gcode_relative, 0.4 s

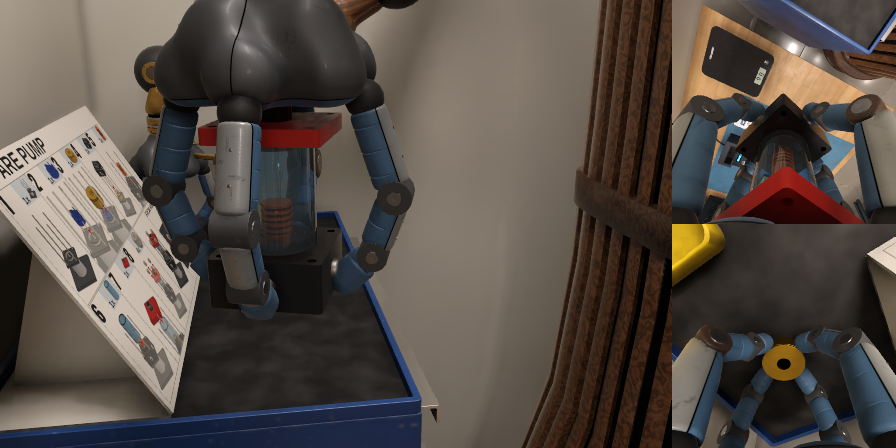R 644 -305 22, 0 0 -100, 97 24 0, 42, tips 0 -30 178, 30 0 179, 0 32 178, -32 0 179. L 480 410 228, 0 0 -100, -31 -95 0, 65, tips 0 41 179, 42 0 178, 0 -44 178, -43 1 178. Base. Camera 490 804 382, -11 -94 -31, -99 13 -2

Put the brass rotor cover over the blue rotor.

T1 G91 G1 X-0.9 Y-0.5 Z22.5 A0.0 B0.1 C0.3 S27.5
T2 G91 G1 X0.0 Y0.0 Z0.0 A0.0 B0.0 C0.0 S50.2
